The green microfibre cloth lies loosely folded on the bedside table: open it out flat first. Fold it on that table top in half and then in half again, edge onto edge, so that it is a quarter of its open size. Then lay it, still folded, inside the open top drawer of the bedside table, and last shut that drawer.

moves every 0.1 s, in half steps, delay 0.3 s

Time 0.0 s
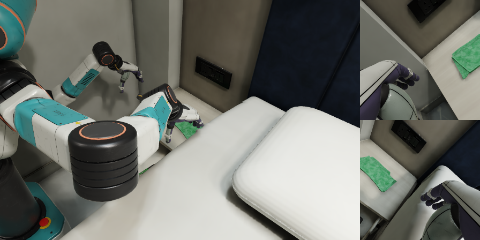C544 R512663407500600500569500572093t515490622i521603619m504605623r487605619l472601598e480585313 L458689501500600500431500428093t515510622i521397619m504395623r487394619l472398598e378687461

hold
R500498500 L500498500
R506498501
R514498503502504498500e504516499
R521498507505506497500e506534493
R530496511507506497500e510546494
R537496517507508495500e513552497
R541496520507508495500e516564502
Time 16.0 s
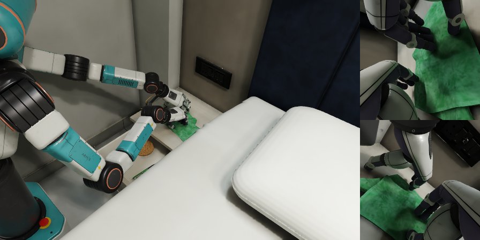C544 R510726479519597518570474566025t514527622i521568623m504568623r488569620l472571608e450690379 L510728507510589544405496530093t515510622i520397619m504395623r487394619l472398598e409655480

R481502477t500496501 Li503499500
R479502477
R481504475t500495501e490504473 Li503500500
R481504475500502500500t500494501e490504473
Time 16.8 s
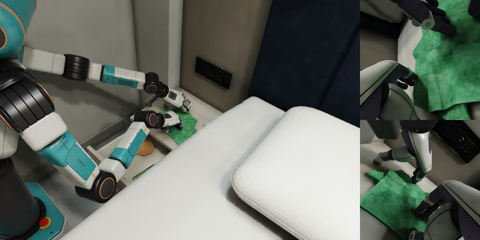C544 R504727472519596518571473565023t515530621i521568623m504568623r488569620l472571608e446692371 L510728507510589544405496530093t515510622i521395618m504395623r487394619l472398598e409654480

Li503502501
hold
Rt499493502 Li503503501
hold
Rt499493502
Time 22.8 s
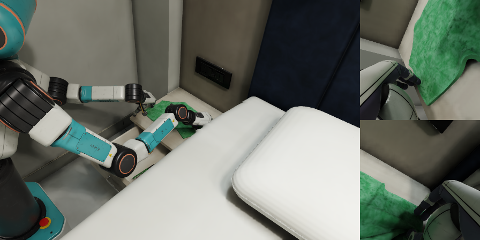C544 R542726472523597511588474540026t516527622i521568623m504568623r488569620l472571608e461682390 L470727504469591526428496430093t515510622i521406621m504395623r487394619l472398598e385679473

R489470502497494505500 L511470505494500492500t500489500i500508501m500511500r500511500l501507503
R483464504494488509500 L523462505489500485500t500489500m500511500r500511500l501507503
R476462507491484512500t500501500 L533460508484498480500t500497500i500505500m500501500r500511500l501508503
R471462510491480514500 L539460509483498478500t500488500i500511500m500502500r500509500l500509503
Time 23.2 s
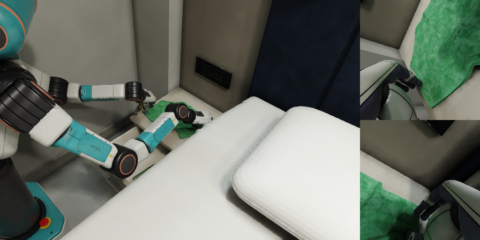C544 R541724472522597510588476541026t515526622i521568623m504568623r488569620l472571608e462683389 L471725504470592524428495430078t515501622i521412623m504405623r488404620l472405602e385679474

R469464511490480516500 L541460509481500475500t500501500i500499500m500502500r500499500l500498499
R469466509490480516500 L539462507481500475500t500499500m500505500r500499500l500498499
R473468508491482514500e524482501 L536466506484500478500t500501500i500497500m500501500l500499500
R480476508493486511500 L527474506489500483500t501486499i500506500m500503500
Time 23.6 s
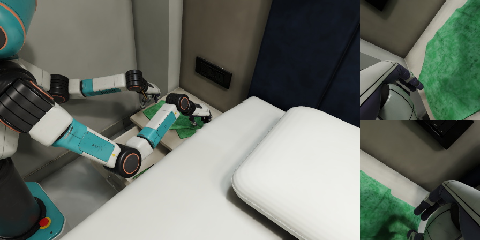C544 R535716474511599506583487554026t515527622i521568623m504568623r488569620l472571608e465681388 L479717506485598513428498430060t515490622i521421623m504410623r488416620l472414605e386677475

R487486505496490507500 L516482504492500490500t500499500i500499500m500501500l500497499
R494492501 L508492502495500495500t500501500l500501500
R498496500
Ll500503501
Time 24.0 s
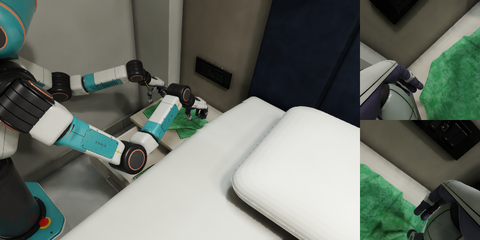C544 R529710476501600501576499565026t515527622i521568623m504568623r488569620l472571608e470677389 L487710507500600501428501430052t516484622i521420623m504414623r488414620l472412605e389675476

Ll500502501
R500500500 L498500498l500500501
R495508495503504497500 L497510497500502500500
R489516487506508491500 L497522497500504500500
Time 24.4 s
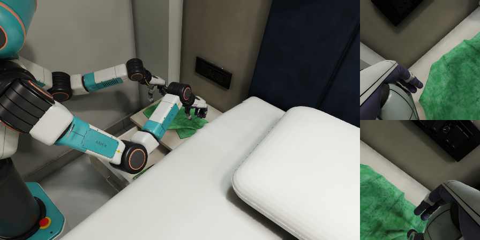C544 R529710476501600501576499565026t515527622i521568623m504568623r488569620l472571608e470677389 L488710507501600501428501430060t515490622i521415623m504414623r488414620l472413605e389675476

R482528481512514484500 L495536495500508500500
R479536477515518479500 L494544492500510500500
R477538476515518479500 L493548494500510500500
R478538479512516482500 L493546494500510500500
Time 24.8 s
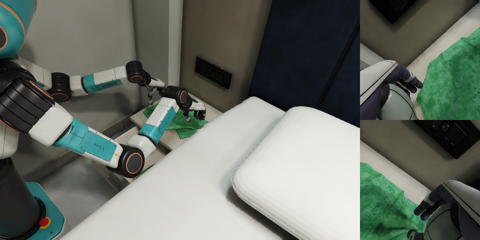C544 R528712474506600504579493561026t515527622i521568623m504568623r488569620l472571608e468679387 L487713506500600501427501432060t515490622i521415623m504414623r488414620l472413605e388676476

R483536484509508488500 L497540497
R490534490503502495500 L498534500
R495530495 L500522498
R497522497500502500500 L500510500
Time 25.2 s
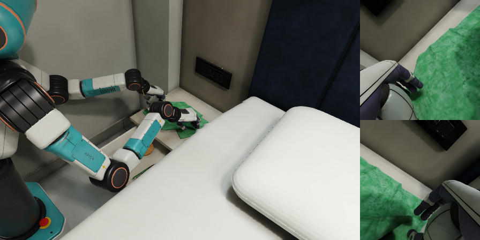C544 R523722469522597513583475549026t515527622i521568623m504568623r488569620l472571608e454688378 L486725505500600501422500438060t515490622i521415623m504414623r488414620l472413605e385679475

R499514496498504500500 L500502500
R502506492495504497500 L498502500
R504502482489508495500t500499500
R506502475485512493500
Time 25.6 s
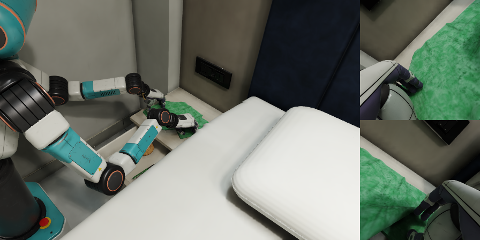C544 R522726468523597513584474548025t515528622i521568623m504568623r488569620l472571608e452689378 L486728505500600500422501438060t515490622i521415623m504414623r488414620l472413605e385679474

R506502473483514492500t499497501
R506502473483514492500
R508502473483514492500t499496501e507496504 Lt500501500
R508502473481514492500t499496501e512494503
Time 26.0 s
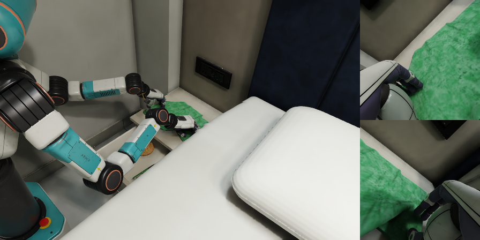C544 R524727463528596501586474544023t516529621i521568623m504568623r488569620l472571608e450690379 L486728505500600500422501438060t515490622i521415623m504414623r488414620l472413605e385679474

R507500477485512493500t499495501e505498505 L500500500
R504496484491508496500 L500496500
R503484495t499495501 L500484500e496498509
R503470505499498504500 L500472500e497496512
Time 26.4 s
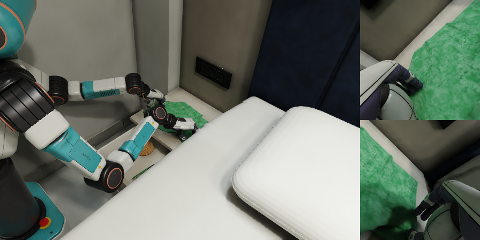C544 R526726458533594487589474538025t515528622i521568623m504568623r488569620l472571608e451689380 L486728505500600500422500438060t515490622i521415623m504414623r488414620l472413605e385679474

R505464522504490511500t499500500 L504464501500496498500e503494505
R508466535506484518500t500502500 L506464501500492500500
R509466543507480524500t501503499 L508464502500490500500
R510466545508478527500 L505466503500490500500
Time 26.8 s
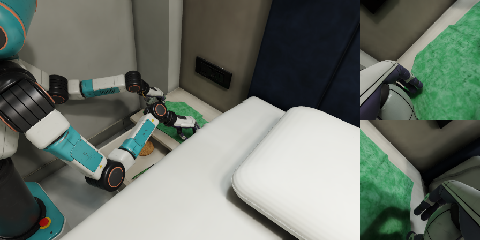C544 R526722459530595487589478540029t514524622i521568623m504568623r488569620l472571608e453688381 L486723505501600501423501437061t515490622i521415623m504414623r488414620l472413605e385678475

R512468548508478527500 L506466501500490500500
R510470547509480525500 L506466501500490500500
R508474539508484520500 L506472501500492500500
R506482528507488516500 L504480501500494500500
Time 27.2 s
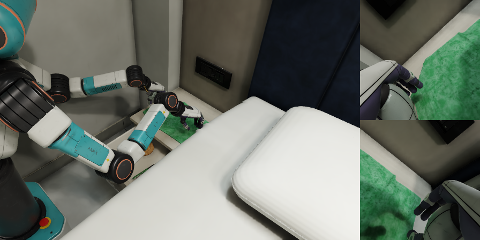C544 R528716468515599495585490551026t515527622i521568623m504568623r488569620l472571608e459685385 L487716506501600500427501432061t515490622i521415623m504414623r488414620l472413605e387677475

R503490513504492509500 L502488500
hold
hold
hold
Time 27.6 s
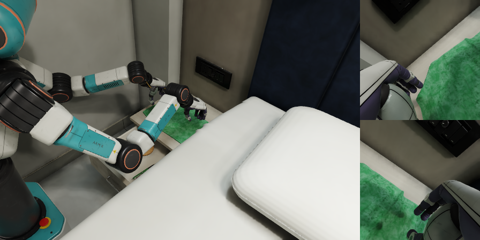C544 R529711476501600501579499561026t515527622i521568623m504568623r488569620l472571608e466679392 L488711506501600500431501428061t515490622i521415623m504414623r488414620l472413605e390675475

R500498500
Rt500498500i500502500m500502500r500502500l501501500 L500500500
R500502500t500494500i500506500m500506500r500505500l500505500 L502504500
R500508498t500491500i500509500m500509500r500508500l500508500 L504508501
R500516498500498500500t500489500i500511500m500511500r500510500l500508499 L508514502500502500500
R500522498500494500500t500489500i500511500m500511500r500511500l500511498 L511520505
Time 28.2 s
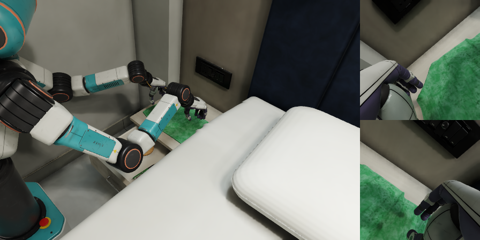C544 R529711476501600501579499561030t515525622i521570623m504570623r488571620l473572608e466679392 L488711506501600500431501428061t515490622i521415623m504414623r488414620l472413605e390675475

R500524498500494500500t500491500i500508500m500508500r500509500l500509498 L513524505500504500500
R501526496500494500500i500505500m500505500 L513526505
R501526496500494500500 L513526505500504498500
R501528496500496500500 L513526505
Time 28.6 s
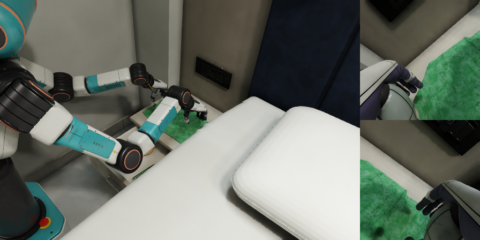C544 R529715476501600501578499563053t515514622i521582623m504582623r488582620l472583606e466679391 L490715507500600500430500429061t515490622i521415623m504414623r488414620l472413605e391675474

R498526498500496500500 L512526503500502500500e510488509
R498526500500496500500 L510526502500502500500e507486516
R500524500 L505524503e504490511
R500522500 L502522500
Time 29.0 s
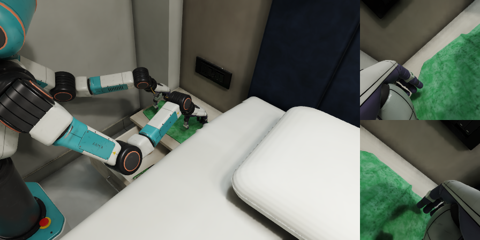C544 R529721475500600500575499566060t515510622i521585623m504585623r488585620l472587605e465680390 L493721508501600500428501431061t515490622i521415623m504414623r488414620l472413605e394673474

R500516500 L500516500
R500510500 L500510500
R500504500 L500506500
hold
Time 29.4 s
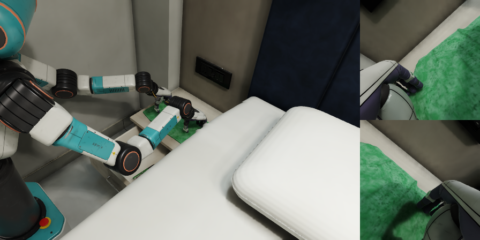C544 R529727475500600500574500567060t515510622i521585623m504585623r488585620l472587605e465680390 L495727508501600500428501431061t515490622i521415623m504414623r488414620l472413605e395671476

Lt500499500
hold
Ri500499500m500499500l500499500 Lt500498500i500501500m500501500r500501500l500501500
Rt500503500i500495500m500495500r500496500l500496501 Lt500495500i500504500m500505500r500504500l500504501
hold
Rt500503500i500495500m500495500l500499500 Li500504500m500505500r500505500l500501500
Rt500503500i500495500m500495500r500496500l500499500 Lt500497500i500505500m500505500r500505500l500501500
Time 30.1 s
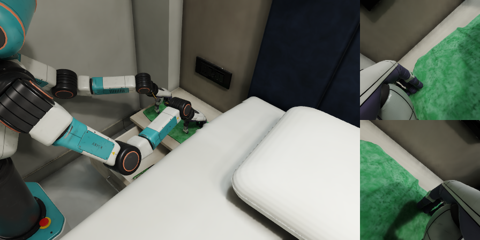C544 R529728475500600500574500567058t515510622i521584623m504584623r488585620l472585605e464680390 L495728508501600501428501431059t515489622i521416623m504416623r488415620l472415605e395671475

Rt500503500i500495500m500495500r500495500 Lm500505500r500505500
Rt500503500i500495500m500495500r500495500l500501500 Lt500498500i500505500m500505500r500505500l500499500
Rt500504500i500495500m500495500r500494500l500502500 Lt500497500i500504500m500505500r500505500l500498500
Rt500504500i500495500m500495500r500494500l500501500 Lt500497500i500505500m500505500r500506500l500499500
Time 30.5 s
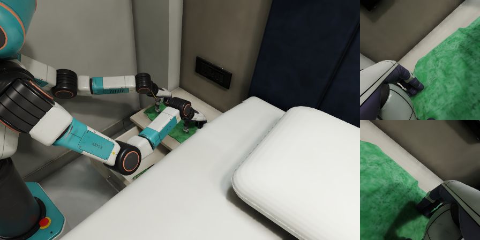C544 R529728475500600500574499567049t515514622i521577623m504578623r488579620l472583606e464680390 L495727508501600501428501431050t515485622i521421623m504421623r488422620l472417606e395671475

Ri500495500m500495500r500494499l500498500 Lt500497500i500505500m500505500r500506500l500502500
Rt500504500i500494500m500495500r500493499l500497501 Lt500496500i500506500m500505500r500506500l500503501
Ri500494500m500495500r500494500 Li500506500m500505500r500506500
Rt500504500i500494500m500495500l501500500 Lt500495500i500506500m500505500r500506500l501500500
